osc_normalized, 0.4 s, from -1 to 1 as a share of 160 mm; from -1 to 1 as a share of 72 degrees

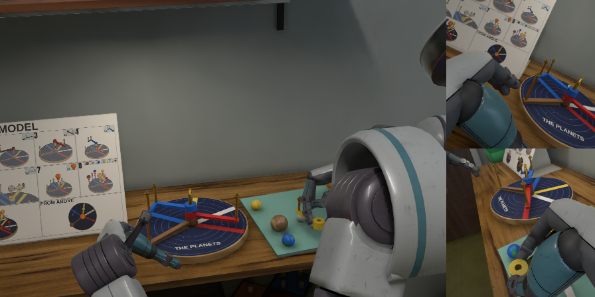R 496 131 70, -54 38 -75, 58 82 -1, 11, tips 22 35 153, 24 77 154, 9 54 83. L 416 534 104, 47 -63 -62, -82 -57 -6, 119, tips 21 14 152, 30 -130 154, 6 -130 154. Base. Camera -573 572 757, 90 -18 -40, -20 -98 -2

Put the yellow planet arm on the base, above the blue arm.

[0.174, 0.359, 0.356, 0.000, 0.002, -0.080, 1.00, 0.000, 0.000, 0.000, 0.000, 0.000, 0.000, 0.000, 0.006, -0.025, 0.000, 0.000, 0.000, 0.000, 0.000, 0.000, -1.00, 0.000, 0.000, 0.000, 0.000, 0.000, 0.000, 0.000, 0.000, 0.000, 0.000, 0.000, 0.000]
